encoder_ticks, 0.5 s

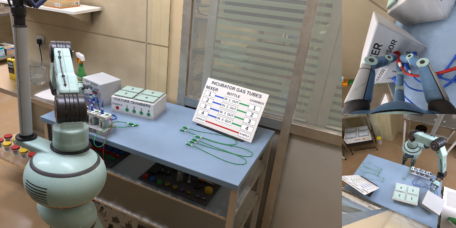R joints -51 59 82 82 -61 141, 570 398 89, 90 -23 -37, -36 9 -93, 7, tips 0 -13 144, 7 7 145, -9 8 145. Torso joints 313. Base. Camera -963 -968 897, 80 43 -42, 49 -87 5
1465,2723,2986,2978,1351,3652,7,0,-13,144,7,7,145,-9,8,145,313,0,0,2048

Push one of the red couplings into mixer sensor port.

1475,2727,2976,2974,1358,3647,7,0,1,137,-15,-8,129,13,-8,129,314,0,0,2048
